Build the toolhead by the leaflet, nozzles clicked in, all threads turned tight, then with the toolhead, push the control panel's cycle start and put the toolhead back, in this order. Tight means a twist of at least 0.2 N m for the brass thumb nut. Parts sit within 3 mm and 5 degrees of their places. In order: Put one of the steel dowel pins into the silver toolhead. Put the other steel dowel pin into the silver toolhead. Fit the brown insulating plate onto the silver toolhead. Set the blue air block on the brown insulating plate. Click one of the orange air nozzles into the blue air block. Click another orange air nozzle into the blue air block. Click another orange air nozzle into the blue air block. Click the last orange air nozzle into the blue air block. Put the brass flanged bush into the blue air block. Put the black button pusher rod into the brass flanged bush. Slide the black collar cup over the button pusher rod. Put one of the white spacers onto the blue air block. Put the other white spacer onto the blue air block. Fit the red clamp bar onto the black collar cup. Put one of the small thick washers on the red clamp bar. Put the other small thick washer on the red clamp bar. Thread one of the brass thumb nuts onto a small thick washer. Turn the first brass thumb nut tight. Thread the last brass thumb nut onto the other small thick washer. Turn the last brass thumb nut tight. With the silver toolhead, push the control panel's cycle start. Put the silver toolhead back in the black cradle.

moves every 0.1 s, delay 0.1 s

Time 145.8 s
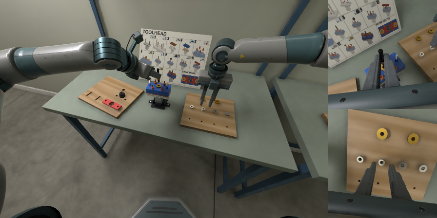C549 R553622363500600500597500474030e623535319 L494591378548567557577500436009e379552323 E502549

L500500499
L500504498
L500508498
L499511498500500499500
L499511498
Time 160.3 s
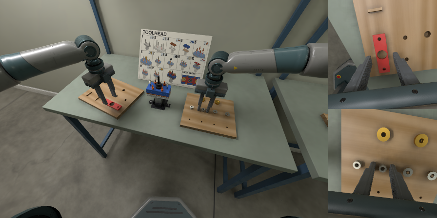C549 R552633363500600500597500475034e622542321 L431623370500600500549500587052e368556313 E502549

hold
hold
R501499499500500500466
hold
hold
hold
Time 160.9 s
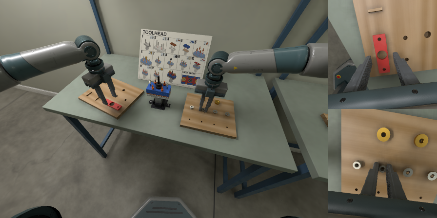C549 R552633363500600500597500475017e622542321 L431623370500600500549500587052e368557313 E502549

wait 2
R500493499
R500482499
R499465499
R498449499
R494438500e496467496
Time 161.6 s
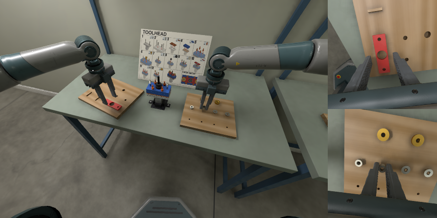C549 R552629363500600500597500474017e623540320 L431623370500600500549500587052e368556313 E502549

R488432502e489463499
R479432505
R468435508
R457444511
R447454513
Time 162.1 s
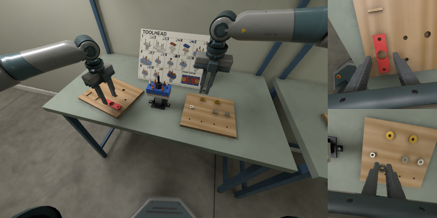C549 R545601365500600500597500474017e619525320 L431622370500600500549500587052e368556313 E502549

R440466515e443481523
R435477517e437486524
R432486518
R430492519
R429496518
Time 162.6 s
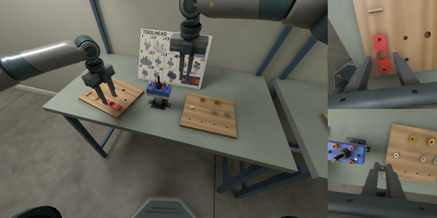C549 R523590371501600499597499475017e596518329 L431623370500600500549500587052e368556313 E502549

R429499518
R430501518
R433502518
R444508515e437512506
R461518510
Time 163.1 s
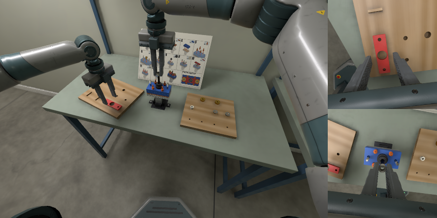C549 R492589379501600499597499474017e567520335 L431623370500600500549500587052e368556313 E502549

R479521505
R492515502
hold
hold
hold
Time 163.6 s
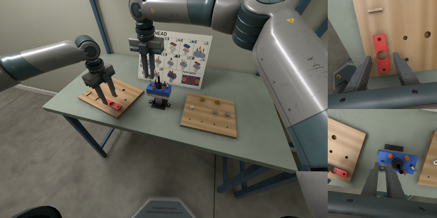C549 R484595381500600500597500474017e556524336 L431623370500600500549500587052e369556313 E502549

hold
hold
hold
R503500498
hold
hold
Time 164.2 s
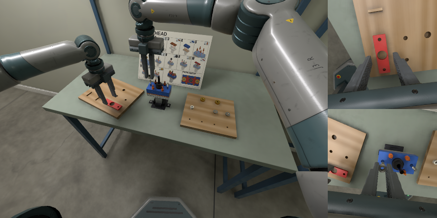C549 R484595381500600500597500475017e556524336 L431623370500600500549500587052e368556313 E502549

hold
hold
R501502499
R501506499
R501511499
R501514499
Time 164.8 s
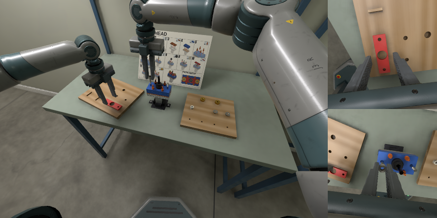C549 R484597381500600500597500474017e557524336 L431623370500600500549500587052e369556313 E502549

R501519499
R501524499
R501524498
R502520498
R501511499
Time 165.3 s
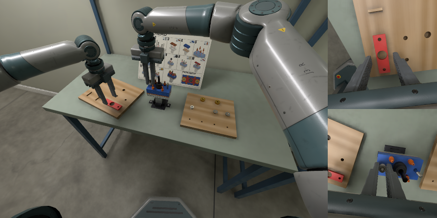C549 R484605381500600500597500474017e557529337 L431623370500600500549500587052e368556313 E502549

R501505499
hold
hold
R501501498500500500510
R501501498500500500509
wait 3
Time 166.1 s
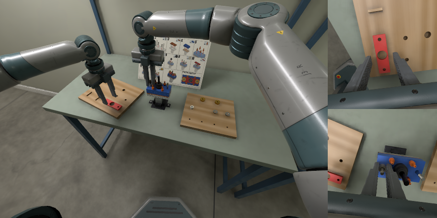C549 R484607381500600500597500474017e557531338 L431623370500600500549500587052e368556313 E502549

hold
R501490499
R501475499
R503458499
R507447497
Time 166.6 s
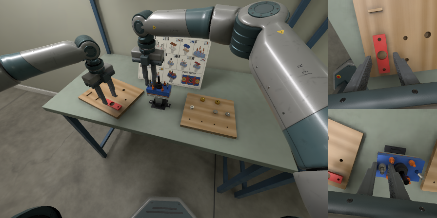C549 R484605381500600500597500474026e557530337 L431623370500600500549500587052e368556313 E502549

R520450493
R539464488e536477493
R557480484e556483492
R568491481e567488490
R572498479
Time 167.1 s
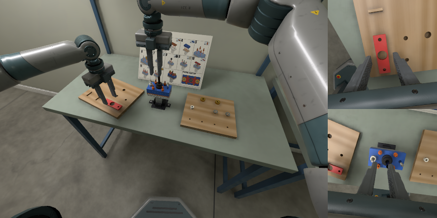C549 R492590379500600500597500475026e568519335 L431623370500600500549500587052e369556313 E502549

R572501478
R571508478
R569517479
R563530481e558516483
R554544483
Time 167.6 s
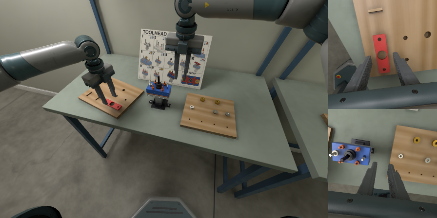C549 R522590371500600501597500474026e596518329 L431623370500600500549500587052e368556313 E502549

R541555486
R528564490
R517563494
R508556497e504530505
R503540498
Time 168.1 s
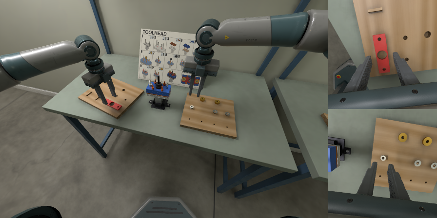C549 R538612367500600500597500474026e611530326 L431622370500600500549500587052e368556313 E502549

R501522498
R501509498
hold
hold
hold
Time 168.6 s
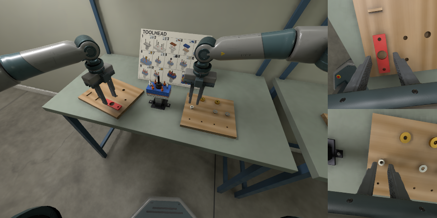C549 R539622366500600500597500475026e611535327 L431623370500600500549500587052e368556313 E502549

hold
hold
R500499499
R499499499
hold
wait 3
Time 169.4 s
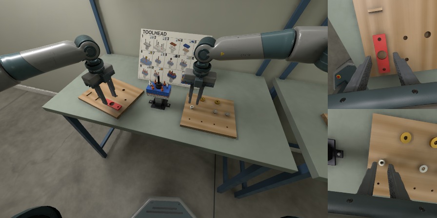C549 R538622367500600500597500474026e611535327 L431623370500600500549500587052e368556313 E502549

R500509500500500500508
R500518500
R500524500
R500523499
R500519499501501500500
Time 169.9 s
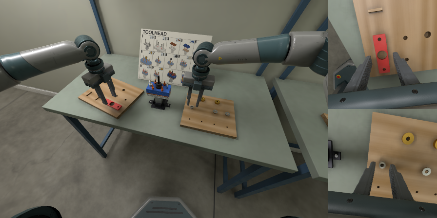C549 R538628367500600499597500474034e610538328 L431623370500600500549500587052e368556313 E502549

R500515499
hold
hold
hold
hold
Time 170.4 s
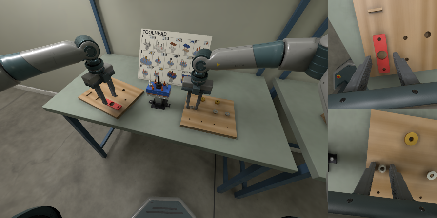C549 R538633367500600500596500474034e610541328 L431623370500600500549500587052e368556313 E502549

R500500499500500501466
hold
hold
R501499499
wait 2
R501498499
R501489499
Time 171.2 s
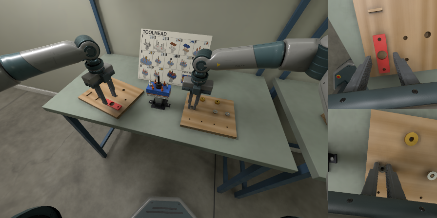C549 R538633367500600500596500474017e611541328 L431623370500600500549500587052e368556313 E502549

R500477499
R500461499
R500449499e498471496
R499440499
R496435500
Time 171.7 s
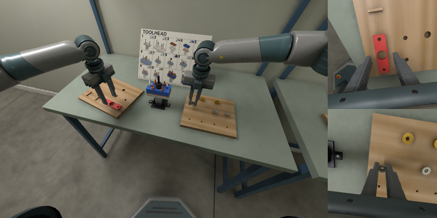C549 R538623367499600501596501474017e611536327 L431623370500600500549500587052e368556313 E502549

R486436503
R474441506
R459454510499499499500
R448468513e446483518
R440483515
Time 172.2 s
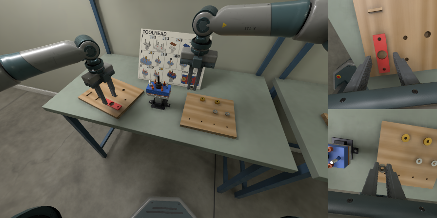C549 R531599369499600500596501474017e605523327 L431622370500600500549500587052e368556313 E502549

R439492516
R446497514
R457499511
R474499506
hold
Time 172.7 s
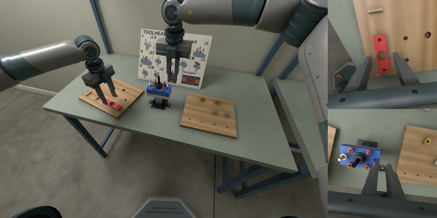C549 R510595374501600499597499474017e583521334 L431623370500600500549500587052e368556313 E502549

R497499500
R500499499
hold
hold
R500502499501501500500
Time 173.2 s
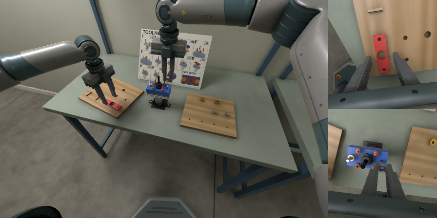C549 R505595376500600500597500474017e580522334 L431623370500600500549500587052e368556313 E502549

R500505499
R501508499
R501509499
R501512499
R501516499
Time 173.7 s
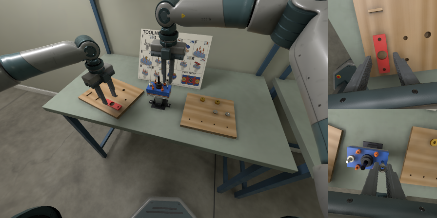C549 R505597376500600500596500474017e580523335 L431623370500600500549500587052e368556313 E502549

R501520499
R501522499
R501519499500500501500
R501514499e499508502
R501509499
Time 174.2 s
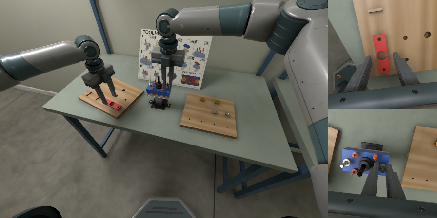C549 R505605376500600500596500474017e580527336 L431623370500600500549500587052e368556313 E502549

hold
hold
hold
hold
R501501499500500500510
R501501499500500500509
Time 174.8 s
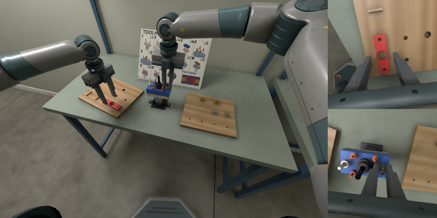C549 R505607376500600500596500473017e580527336 L431622370500600500549500587052e368556313 E502549

hold
hold
R501490498
R501476498
R510466496
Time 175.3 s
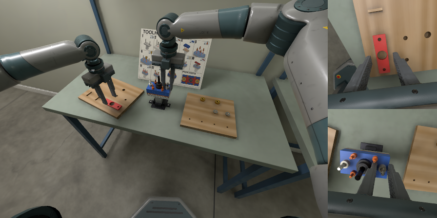C549 R505607376500600500596500473026e580527336 L431622370500600500549500587052e368556313 E502549

R525465492
R542474487
R557485483
R564493481e557495480
R567498480e559498477
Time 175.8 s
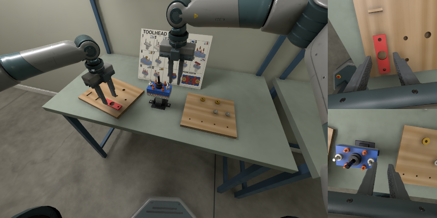C549 R516596373500600501596500474026e591521332 L431622370500600500549500587052e369556313 E502549

R567499479e558499474
R567499479
R567501479
R567506479
R564516480 L501503499
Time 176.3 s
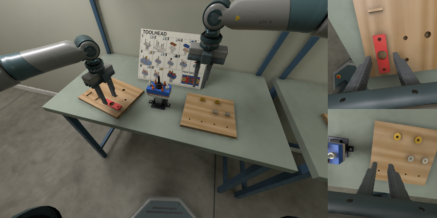C549 R542596366499600501596501474026e615521321 L431622370500600500549500587052e368556313 E502549

R559528482e544519472 L500512498
R548541485 L500518498
R536552489 L499520498
R522555492 L500517499
R512551495 L500515499
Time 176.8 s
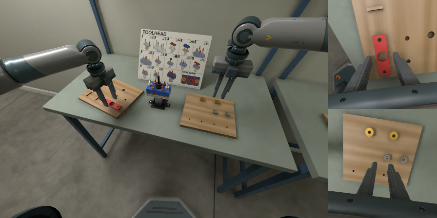C549 R564608360499600500596501473026e633529310 L431627370500600500549500587052e368559313 E502549

R505537497 L500510499
R502521498
hold
R500502499500499500500
hold
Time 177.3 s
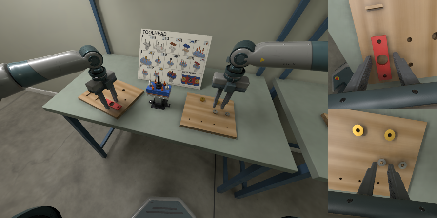C549 R567622359500600500596500473026e635537310 L431631370500600500549500587052e368561312 E502549

hold
R500499499
L500499499500500500460
L500499499500500500460
L500499499500500500460
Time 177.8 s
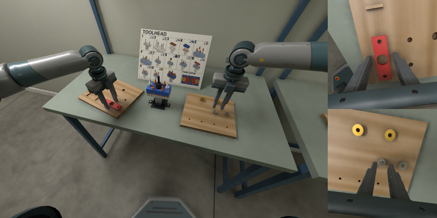C549 R567622359500600500597500474026e635537310 L431631370500600500549500587047e368561312 E502549

L500499499500500500490
L500499499500500500490
L500499499500500500490
L500497499
L500488499
L501476499e501487502
L501459499501499500500
L500446499500498500500
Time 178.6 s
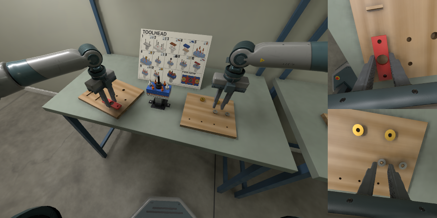C549 R567622359500600500597500474026e635537310 L431629370500600500549500587032e368560312 E502549

L500436499500496500500
L500431499500496500500
L501428499500496500500e506466504
Re497498502 L502428499500496500500
L505428499500496500500
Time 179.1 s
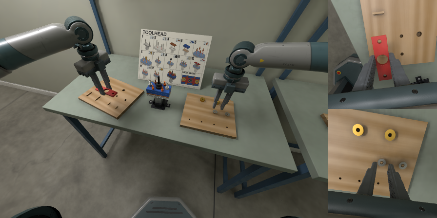C549 R567623359500600500597500474026e635537310 L431605370500600500545500589032e368549313 E502549

L510428500500496500500e516459508
L518431501499495500500e522453510
L527435502499495500500e528445510
L539442503500495500500e535451514
L548451504500495501500e543452516
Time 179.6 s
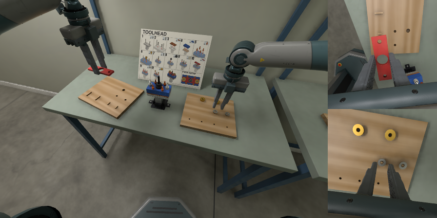C549 R567622359500600500597500474026e635536310 L434580371500600500540500592032e374531315 E502549

L558463506501495501500e549458518
L564474507501495500500e553466521
L568485508501495500500e555478523
L569493508e557487524
L569501507500496500500e558494524
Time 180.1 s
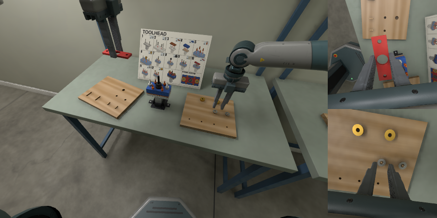C549 R567622359500600500597500474026e635536310 L458563374500600500533500595032e392514323 E502549

L568508507500496499500e558499523
L562517506500496499500
L554525505501496499500
L541532504
L530535502
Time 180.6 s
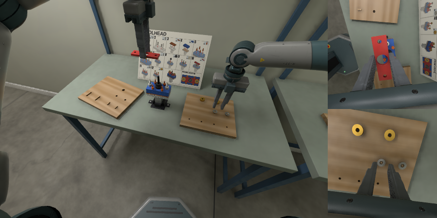C549 R567622359500600500597500474026e634536310 L484567377499600499527501596032e414513331 E502549

L520539501
L513540500
L508542499e505522508
L504542499500500500500
L501540499
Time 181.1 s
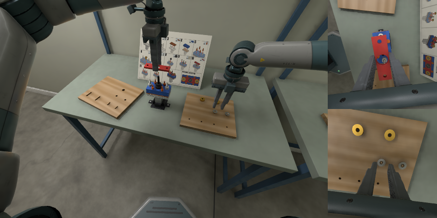C549 R567622359500600500597500474026e635536310 L493582378500600500526500597032e419521336 E502549

L500536499
L498525499
hold
hold
hold
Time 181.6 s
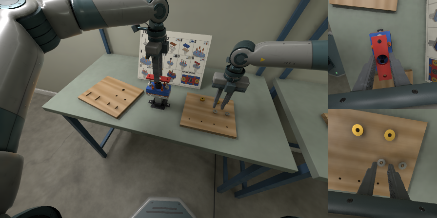C549 R567622359500600500597500474026e635536310 L494595378500600500526500597032e419528337 E502549

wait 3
L498499499
hold
hold
L498502499
L499505499
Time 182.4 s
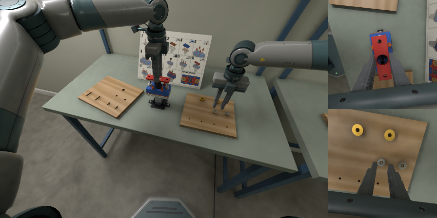C549 R567622359500600500597500474026e635536310 L493596378500600500526500597032e419528337 E502549

L499508499
L499508499
L499510499
L499510499
L499509499
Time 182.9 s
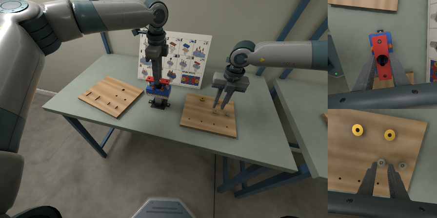C549 R567622359500600500597500474026e635536310 L493598378500600500526500597032e418530338 E502549

hold
hold
hold
hold
L499501498
L499505498
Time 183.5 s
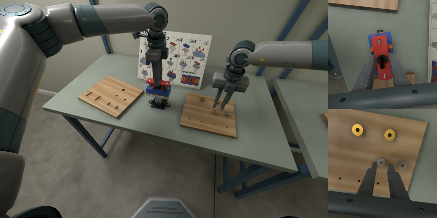C549 R567622359500600500597500474026e635536310 L494601378500600500526500597032e418531338 E502549

L499509498
L498512498
L498513499
hold
hold
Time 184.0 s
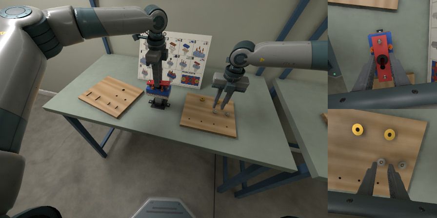C549 R567622359500600500597500474026e635536311 L494602379501600501526499597033e418532339 E502549

hold
L498503499
L498497499e503496500
L498490499
L498484499
L499479498
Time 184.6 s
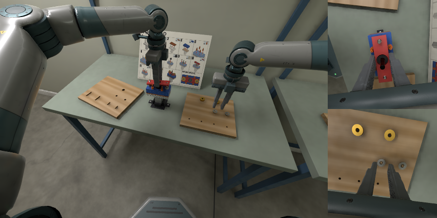C549 R567622359500600500597500474026e634536310 L494602379500600500526500597032e418531338 E502549

L499479498
L499485498
hold
hold
hold
